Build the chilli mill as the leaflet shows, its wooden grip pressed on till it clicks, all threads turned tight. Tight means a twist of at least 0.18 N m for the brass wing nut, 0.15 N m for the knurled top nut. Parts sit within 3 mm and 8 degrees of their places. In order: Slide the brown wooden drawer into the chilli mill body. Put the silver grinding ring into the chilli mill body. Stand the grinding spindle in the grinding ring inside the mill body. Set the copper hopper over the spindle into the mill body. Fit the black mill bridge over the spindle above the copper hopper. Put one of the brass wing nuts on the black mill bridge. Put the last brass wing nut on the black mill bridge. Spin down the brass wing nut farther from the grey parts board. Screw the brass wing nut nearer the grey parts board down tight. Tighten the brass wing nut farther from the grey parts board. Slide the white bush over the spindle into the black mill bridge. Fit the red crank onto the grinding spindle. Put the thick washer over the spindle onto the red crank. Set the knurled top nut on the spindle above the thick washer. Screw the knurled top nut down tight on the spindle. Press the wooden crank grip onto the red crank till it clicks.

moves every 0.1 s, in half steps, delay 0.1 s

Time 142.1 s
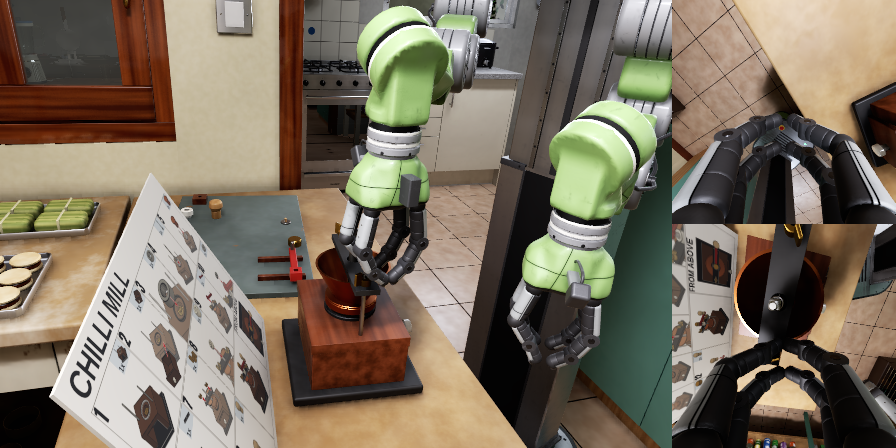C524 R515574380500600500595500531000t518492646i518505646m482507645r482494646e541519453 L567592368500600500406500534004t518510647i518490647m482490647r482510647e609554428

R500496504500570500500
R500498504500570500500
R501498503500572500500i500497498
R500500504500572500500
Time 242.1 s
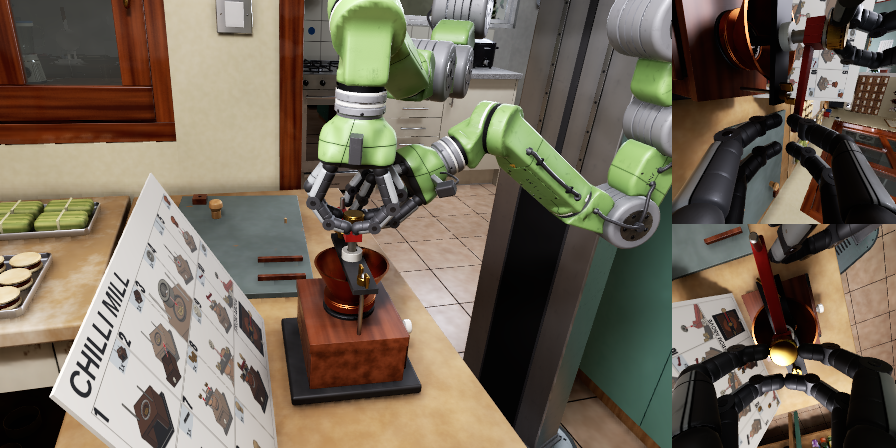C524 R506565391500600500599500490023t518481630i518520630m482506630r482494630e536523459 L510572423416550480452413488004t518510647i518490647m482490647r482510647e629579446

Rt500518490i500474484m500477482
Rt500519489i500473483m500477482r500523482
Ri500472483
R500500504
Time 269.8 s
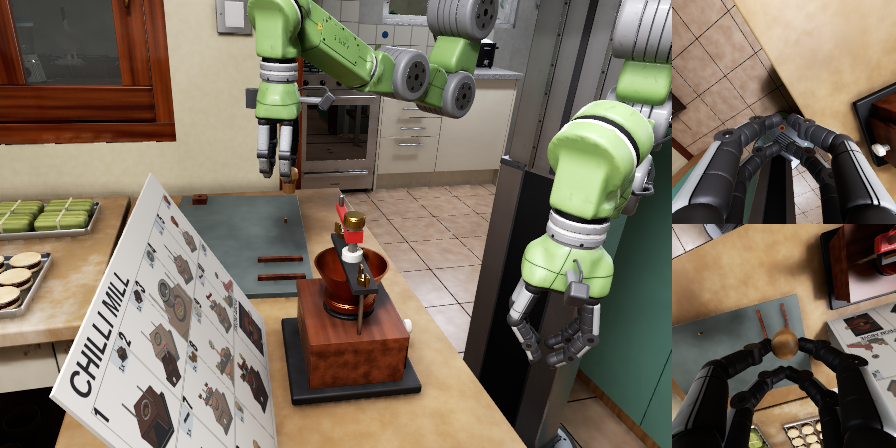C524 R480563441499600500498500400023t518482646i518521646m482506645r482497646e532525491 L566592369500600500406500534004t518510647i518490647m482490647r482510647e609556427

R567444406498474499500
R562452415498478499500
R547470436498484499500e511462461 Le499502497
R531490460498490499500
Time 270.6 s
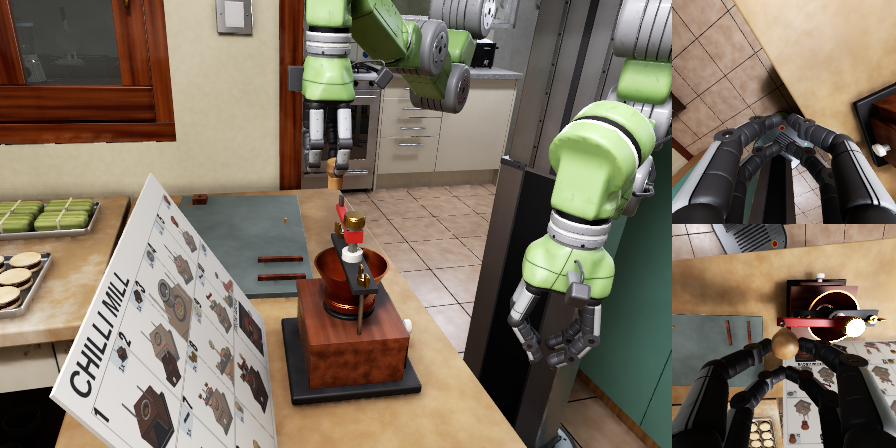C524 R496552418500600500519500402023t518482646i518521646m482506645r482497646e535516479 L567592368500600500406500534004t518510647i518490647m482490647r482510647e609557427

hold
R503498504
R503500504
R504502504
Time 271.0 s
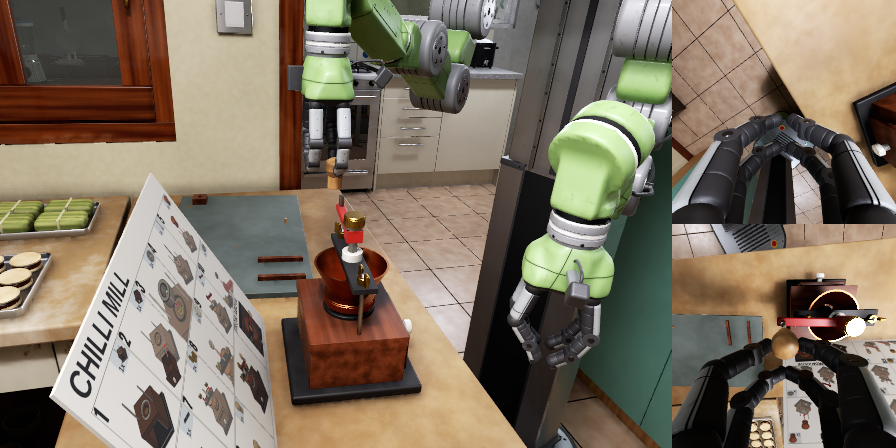C524 R496552418500600499519499402023t518482646i518521646m482506645r482497646e535516479 L567592368500600500406500534004t518510647i518490647m482490647r482510647e609557427

R506506505
R508506506
R508506506
R508506506
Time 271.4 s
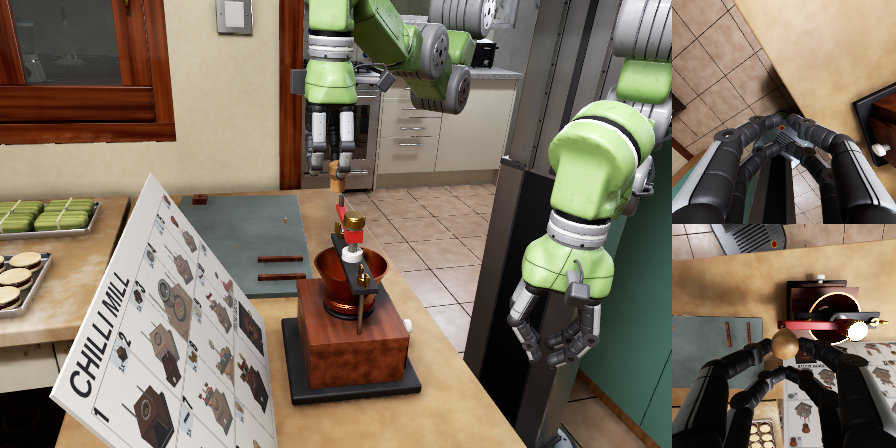C524 R497553418500600499519499402023t518482646i518521646m482506645r482497646e536517480 L567592368500600500406500534004t518510647i518490647m482490647r482510647e609557427

R508506506
R508506506
R506508505
R503508504
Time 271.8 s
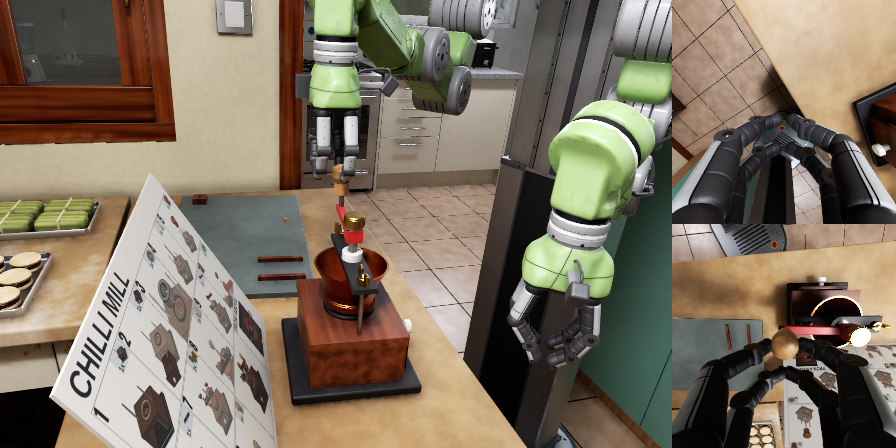C524 R499555419500600499519499402023t518482646i518521646m482506645r482497646e537519481 L567592368500600500406500534004t518510647i518490647m482490647r482510647e609557427

R501508503
R501510503
R501510503
R501510503
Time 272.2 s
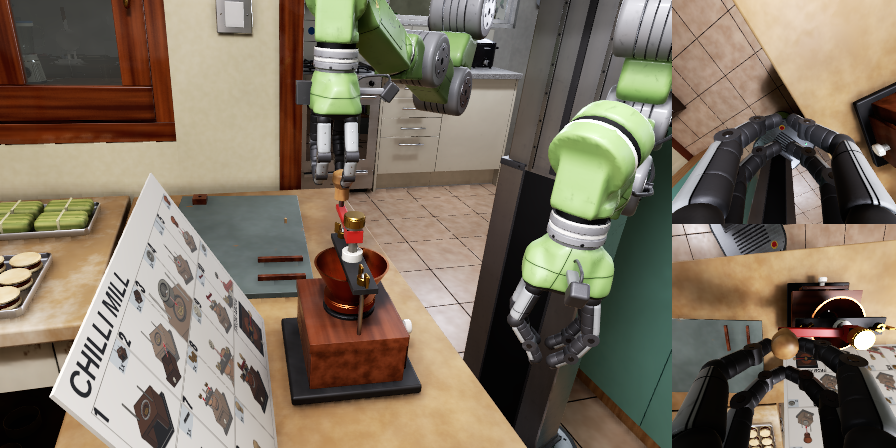C524 R499558419500600499519499402023t518482646i518521646m482506645r482497646e537521481 L567592368500600500406500534004t518510647i518490647m482490647r482510647e609557427

R501508503
R500508504
R500510504
R500510504
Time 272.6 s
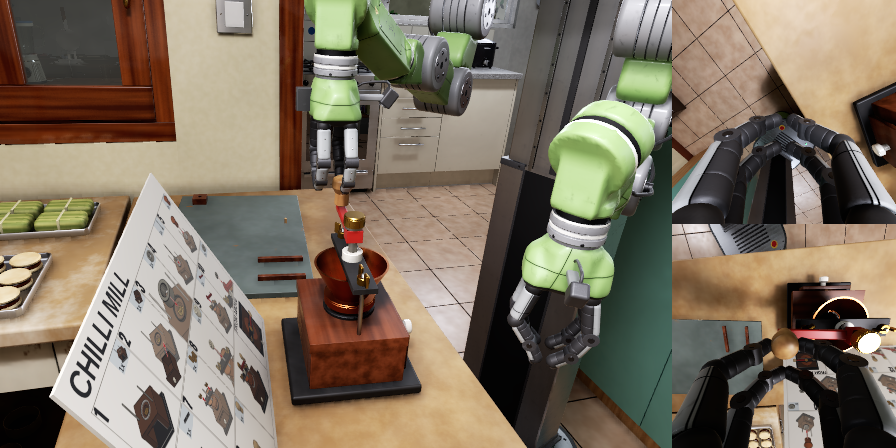C524 R499560419500600499519499402023t518482646i518521646m482506645r482497646e537523481 L567592368500600500406500534004t518510647i518490647m482490647r482510647e609557427

R501508503
hold
R501498503
R502498501
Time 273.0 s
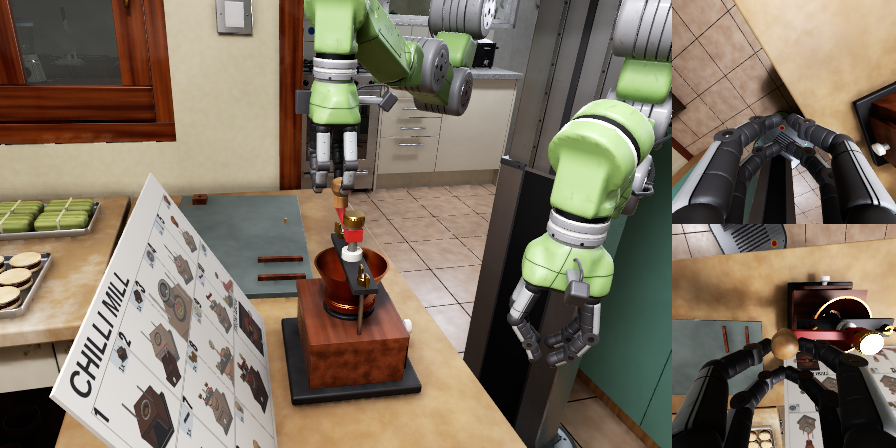C524 R499560419500600499519499402023t518482646i518521646m482506645r482497646e537523481 L567592369500600500406500534004t518510647i518490647m482490647r482510647e609557427

hold
hold
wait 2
R502504501
R502508501
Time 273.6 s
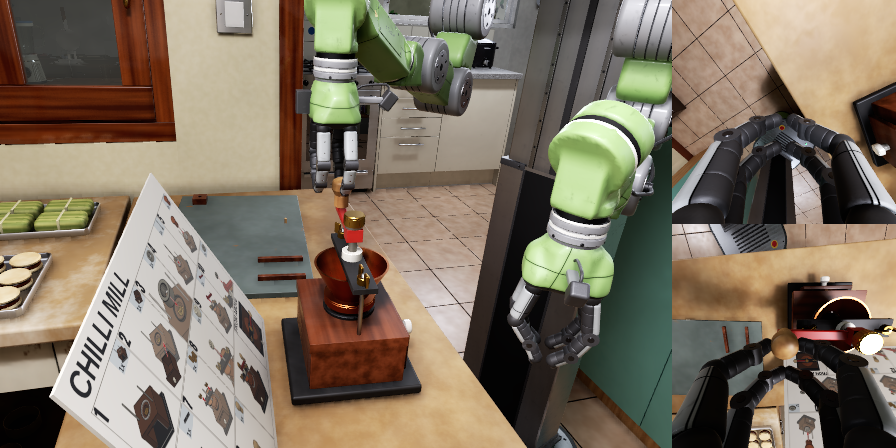C524 R499560419500600499519499402023t518482646i518521646m482506645r482497646e537523481 L567592369500600500406500534004t518510647i518490647m482490647r482510647e609557427

R502512501
R502516501
R502518501e502510501
R503520499e503508504
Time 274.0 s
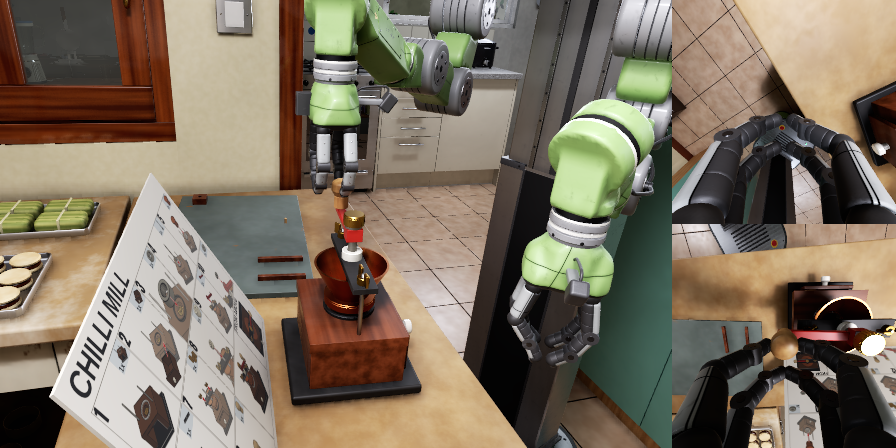C524 R499561419500600499519499402023t518481646i518520645m482506645r482497646e537524481 L567592369500600500406500534004t518510647i518490647m482490647r482510647e608557427

Re504508502
hold
R501518498
hold
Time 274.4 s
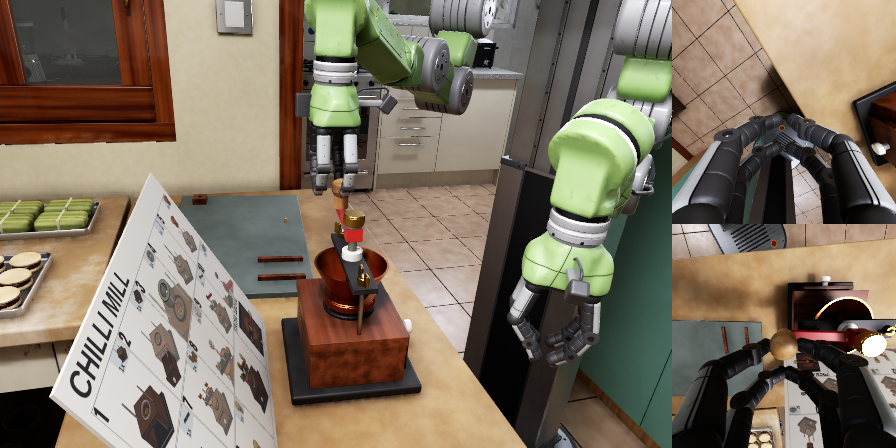C524 R499561419500600499519499402023t518481646i518520645m482506645r482497646e537523481 L567592369500600500406500534004t518510647i518490647m482490647r482510647e608557427

hold
R503512499
R503506499
R503500499
R503496499
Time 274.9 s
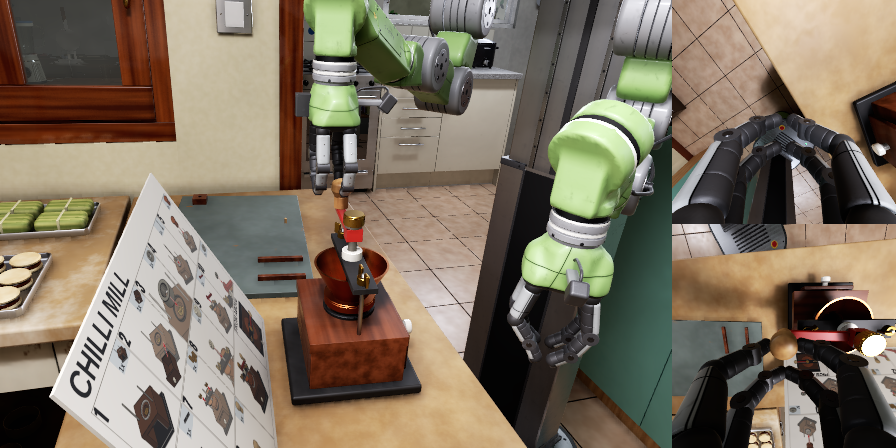C524 R499561419500600499519499402023t518481646i518520645m482506645r482497646e537522481 L567592369500600500406500534004t518510647i518490647m482490647r482510647e608557427

R503492499
R504488502499500502500
R503490504
hold
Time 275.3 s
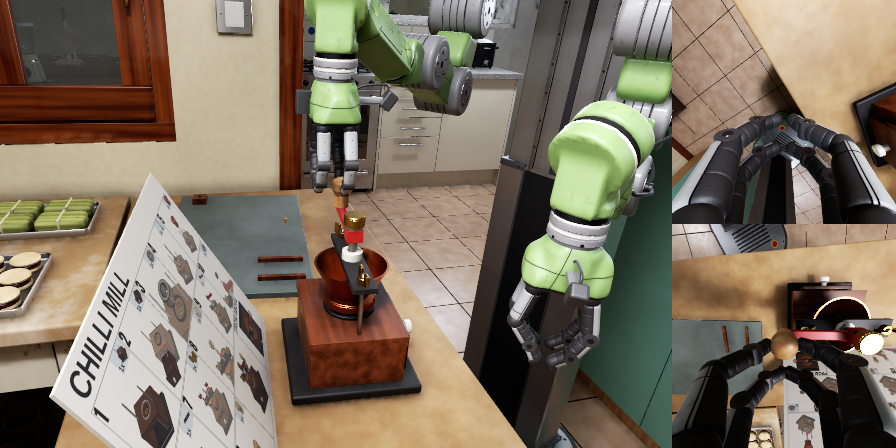C524 R499560418500600500519500402023t518482646i518521645m482506645r482497646e538522481 L567592368500600500406500534004t518510647i518490647m482490647r482510647e609557427

hold
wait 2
R498498504500498500500i500459477
R496500503500494500500
hold
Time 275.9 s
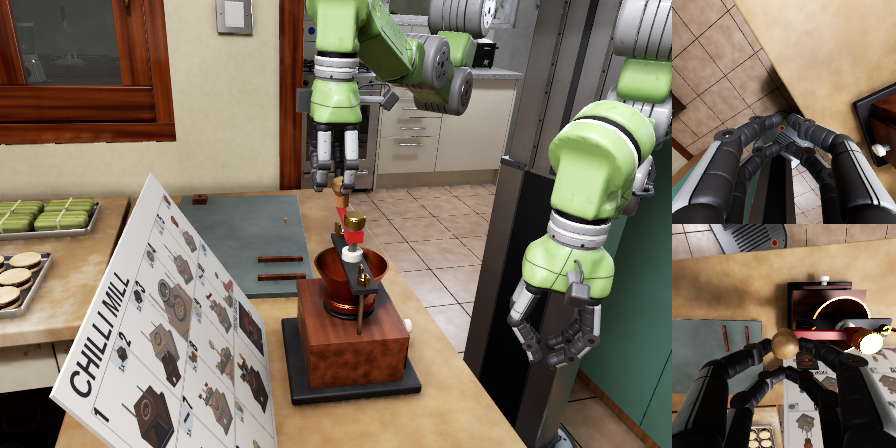C524 R499560418499600500520500402023t518482646i518521646m482506645r482497646e538522481 L567592368500600500406500534004t518510647i518490647m482490647r482510647e609557427

R499500502
hold
hold
hold
